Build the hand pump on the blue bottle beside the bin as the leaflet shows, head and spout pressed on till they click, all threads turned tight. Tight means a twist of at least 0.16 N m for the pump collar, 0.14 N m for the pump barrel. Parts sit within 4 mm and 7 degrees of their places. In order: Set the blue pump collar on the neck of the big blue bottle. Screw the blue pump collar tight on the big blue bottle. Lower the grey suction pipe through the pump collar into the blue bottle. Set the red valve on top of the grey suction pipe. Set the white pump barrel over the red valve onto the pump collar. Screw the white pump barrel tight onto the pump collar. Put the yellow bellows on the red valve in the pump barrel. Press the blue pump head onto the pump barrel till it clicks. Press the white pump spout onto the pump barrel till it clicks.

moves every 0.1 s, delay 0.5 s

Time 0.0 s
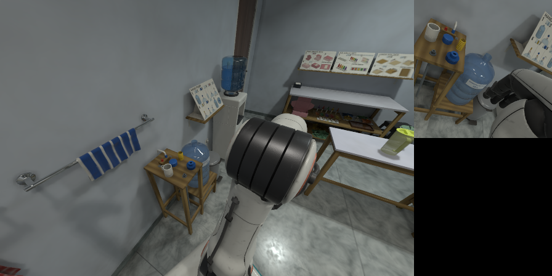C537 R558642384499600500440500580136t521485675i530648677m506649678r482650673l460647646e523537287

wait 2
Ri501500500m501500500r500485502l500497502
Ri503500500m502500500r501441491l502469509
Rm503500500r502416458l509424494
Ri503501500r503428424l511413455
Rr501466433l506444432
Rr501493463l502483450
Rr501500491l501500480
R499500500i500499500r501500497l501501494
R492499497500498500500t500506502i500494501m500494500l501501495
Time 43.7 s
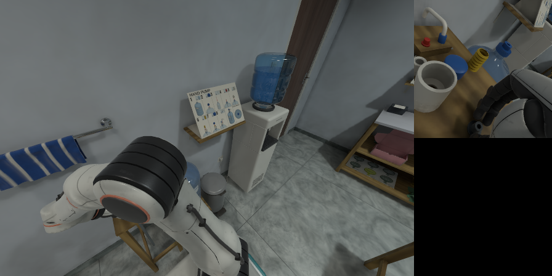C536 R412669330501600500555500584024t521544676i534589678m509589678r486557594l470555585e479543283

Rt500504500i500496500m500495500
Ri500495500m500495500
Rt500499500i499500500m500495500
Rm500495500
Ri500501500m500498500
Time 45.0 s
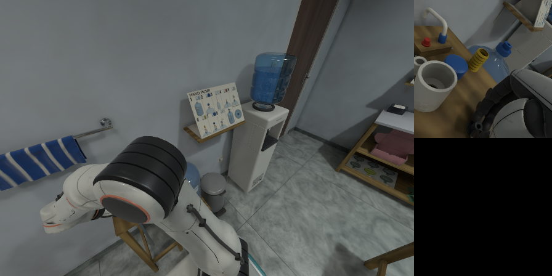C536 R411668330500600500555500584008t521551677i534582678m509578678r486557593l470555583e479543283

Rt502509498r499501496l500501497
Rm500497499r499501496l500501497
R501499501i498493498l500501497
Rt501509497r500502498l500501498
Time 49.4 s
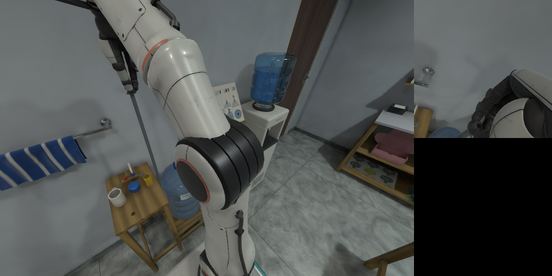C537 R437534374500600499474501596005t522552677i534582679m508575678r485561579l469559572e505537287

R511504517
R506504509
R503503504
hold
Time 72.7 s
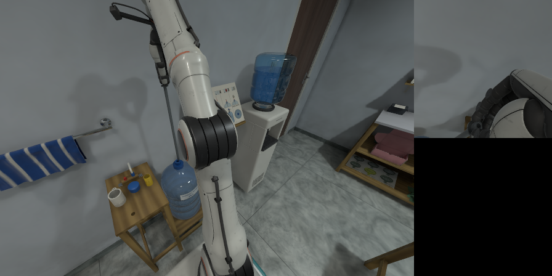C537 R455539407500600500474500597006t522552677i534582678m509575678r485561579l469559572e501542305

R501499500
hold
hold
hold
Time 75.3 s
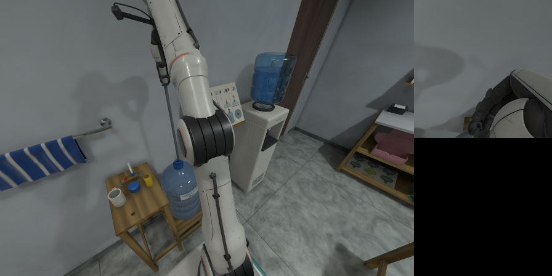C537 R455539409500600500474500597006t522552677i534582678m509575678r485561579l469559572e500543308

R501500500
R501500501
R501500501
R501499501
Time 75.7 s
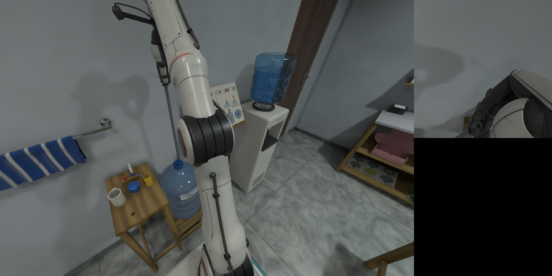C537 R455539409500600500474500597006t522552677i534582678m509575678r485561579l469559572e500543308

R502499501
hold
hold
R501499499
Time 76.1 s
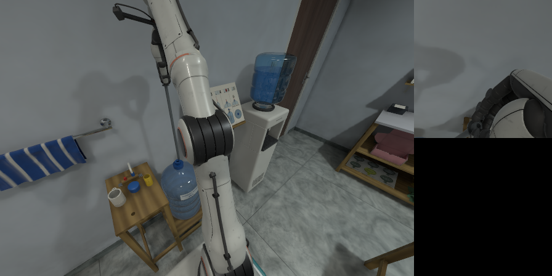C537 R455539410500600500474500597006t522552677i534582678m509575678r485561579l469559572e500543309

hold
hold
hold
hold
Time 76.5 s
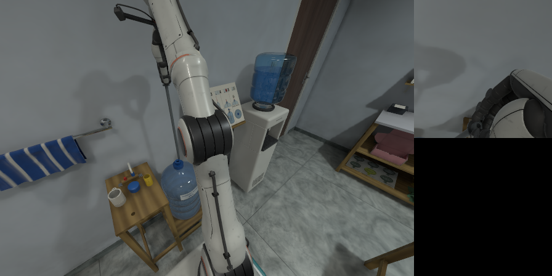C537 R455539411500600500474500597006t522552677i534582679m509575678r485561579l469559572e500543309

R501499500
hold
R501499500
R501498500
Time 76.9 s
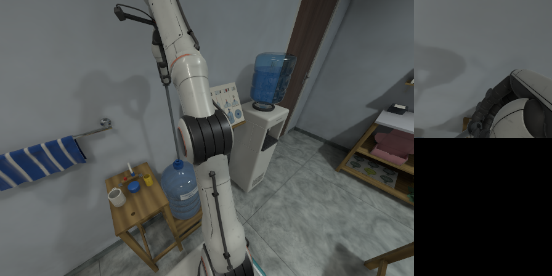C537 R456539411500600500474500597006t522552677i534582678m509575678r485561579l469559572e500543309

hold
hold
hold
R501500500
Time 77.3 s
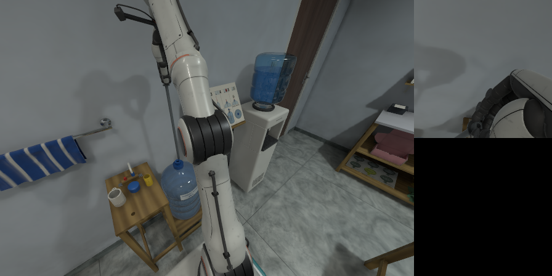C537 R456539411500600500474500597006t522552677i534582678m509575678r485561579l469559572e500544310

hold
hold
R501499499
R501499500
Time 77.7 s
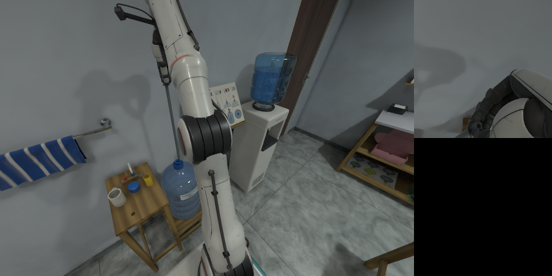C537 R456539411500600500474500597006t522552677i534582678m509575678r485561579l469559572e500544310

hold
R502500500
hold
R501499499
hold
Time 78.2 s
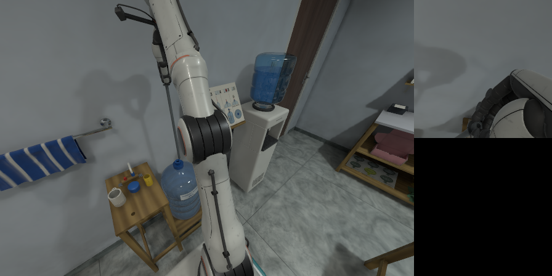C537 R456539412500600500474500597006t522552677i534582678m509575678r485561579l469559572e500544311

hold
hold
hold
R501499500
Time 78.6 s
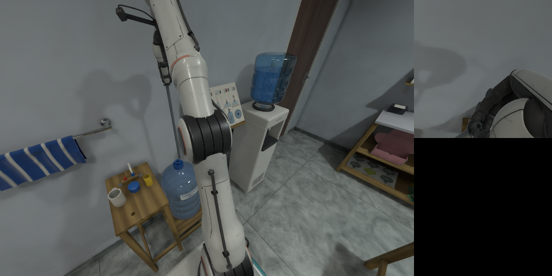C537 R456539412500600500474500597006t522552677i534582678m509575678r485561579l469559572e500544311

hold
R502499500
hold
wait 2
R501499500
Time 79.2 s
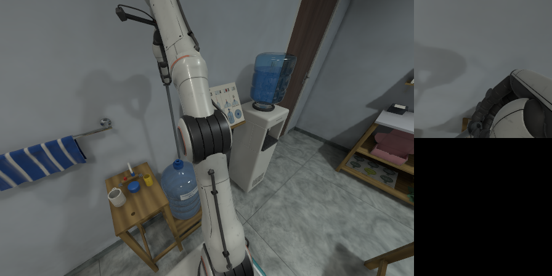C537 R456539412500600500474500597006t522552677i534582679m509575678r485561579l469559572e499544311

hold
R501499499
hold
hold
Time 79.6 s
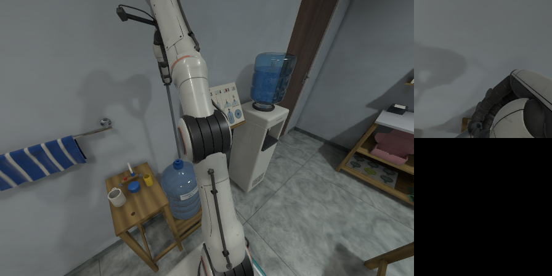C537 R456539412500600500474500597006t522552677i534582679m509575678r485561579l469559572e499544311

hold
hold
hold
R501499500
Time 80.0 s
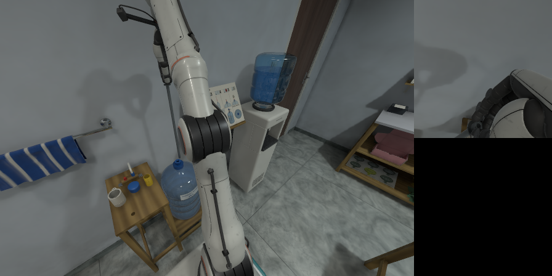C537 R456539413500600500474500597006t522552677i534582678m509575678r485561579l469559572e499545312

hold
hold
R501499500
hold
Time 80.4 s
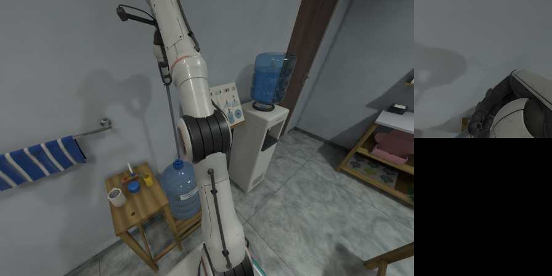C537 R456539413500600500474500597006t522552677i534582678m509575678r485561579l469559572e499544312

hold
hold
hold
hold
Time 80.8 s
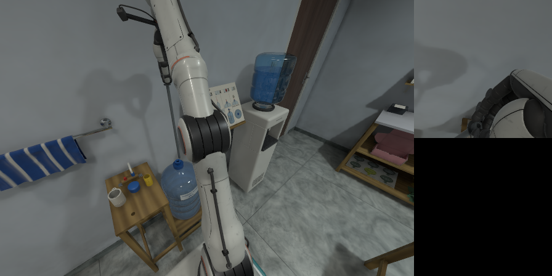C537 R456539413500600500474500597006t522552677i534582678m509575678r485561579l469559572e499545312

R501499500
hold
R501500500
hold
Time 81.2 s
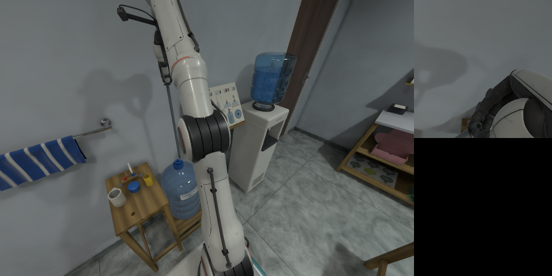C537 R456539413500600500474500597006t522552677i534582678m509575678r485561579l469559572e499545313

hold
R502499500t501510497
hold
R501499499
hold
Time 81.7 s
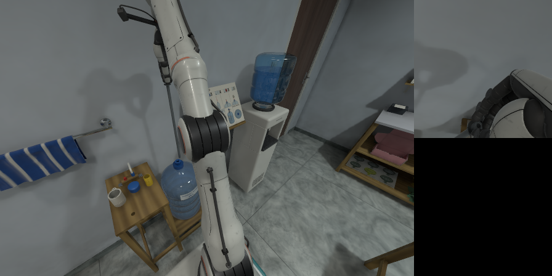C537 R456539413500600500474500597006t522552677i534582678m509575678r485561579l469559572e499545313

hold
hold
hold
R501499500
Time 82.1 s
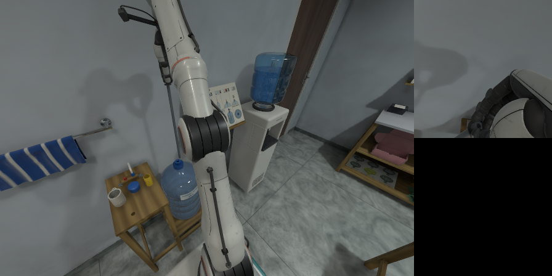C537 R457539414500600500474500597006t521552677i534582678m509575678r485561579l469559572e499545313

hold
R501499500
R501499500
hold
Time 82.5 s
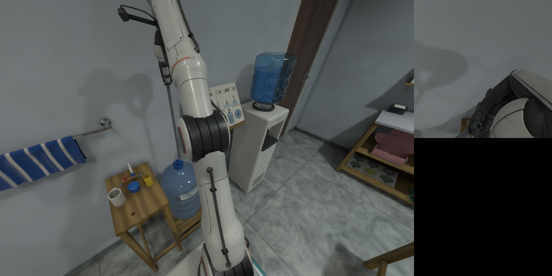C537 R457539414500600500474500597006t521552677i534582678m509576678r485561579l469559572e499545313

hold
hold
R501499499
hold
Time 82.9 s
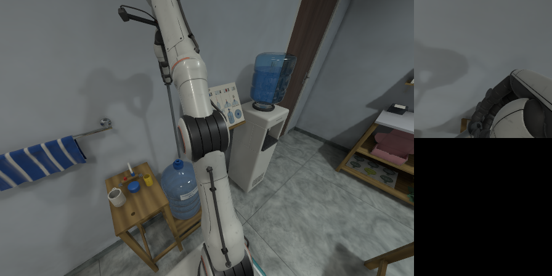C537 R457539414500600500474500597006t521552677i534582678m509576678r485561579l469559572e499546314

R502499500
hold
R501499500
hold
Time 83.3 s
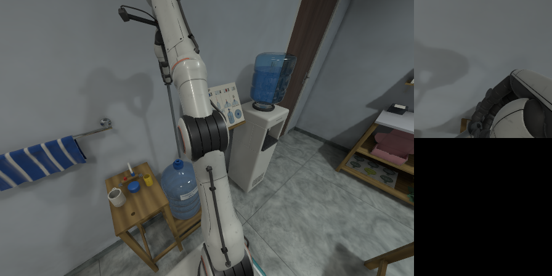C537 R457539414500600500474500597006t521552677i534582678m509576678r485561579l469559572e499546314

hold
hold
hold
R502500500
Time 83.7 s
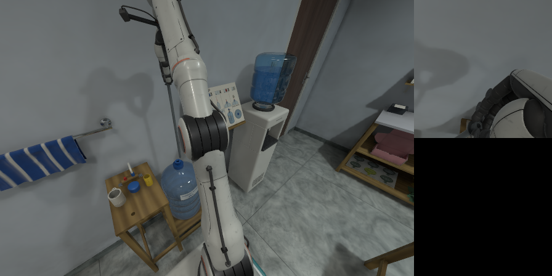C537 R457539415500600500474500597006t521552677i534582678m509576678r485561579l469559572e499546315

Rt503510497i498490496
R501500500
R501500499
R501502499
R501502499
R501502499
R501501499
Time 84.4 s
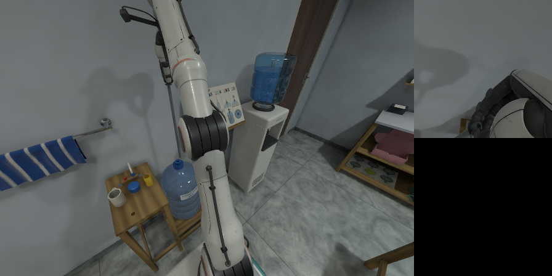C537 R457539415500600500474500597006t521552677i534582678m509576678r485561579l469559572e499546315

R501501499
hold
hold
hold
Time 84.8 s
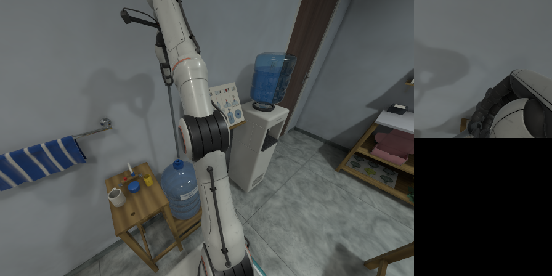C537 R457540415500600500474500597006t522552677i534582678m509576678r485561579l469559572e499545314

hold
R501497499
R501496499
R501495498
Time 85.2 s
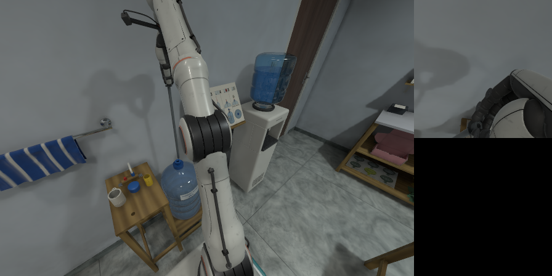C537 R457541415500600500474500597006t522552677i534582678m509576678r485561579l469559572e500545312

R500495496
R500495494
R500496492
R501497490
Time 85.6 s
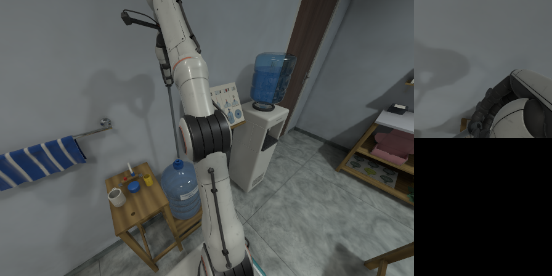C537 R457541415500600500474500597006t522552677i534582678m509576678r485561579l469559572e500545313

R501498489
R500499488
R500499490
R500499492
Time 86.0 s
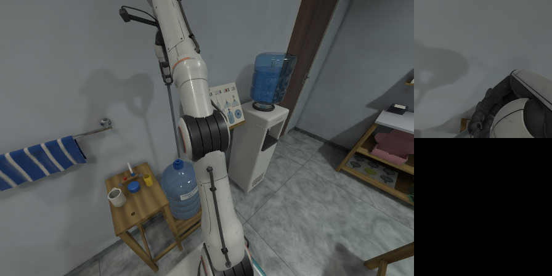C537 R457539414500600500474500597006t522552677i534582678m509576678r485561579l469559572e499545314

R501499494
R501499496
R501499498
hold
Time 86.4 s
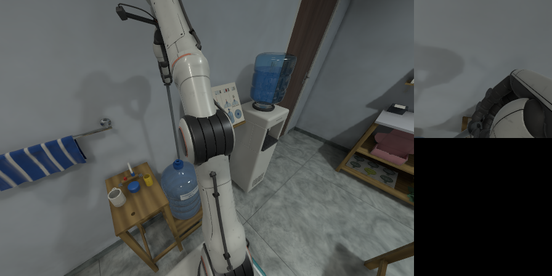C537 R457539410500600500474500597006t522552677i534582678m509575678r485561579l469559572e501542307

hold
hold
R500500498
R499500497
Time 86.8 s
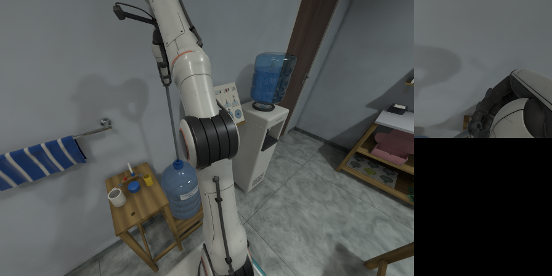C537 R457539408500600500474500597006t522552677i534582678m509575678r485561579l469559572e502541305

R499499496
R500499496
R500500497
R499500498
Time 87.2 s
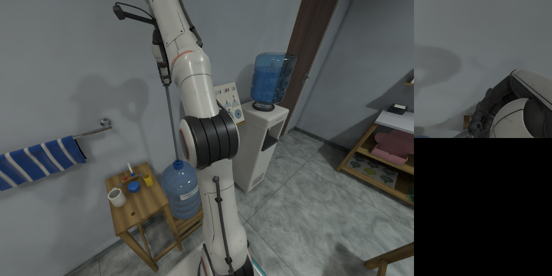C537 R457539408500600500474500597006t522552677i534582678m509575678r485561579l469559572e502541305

R499500498
R500499498
hold
hold
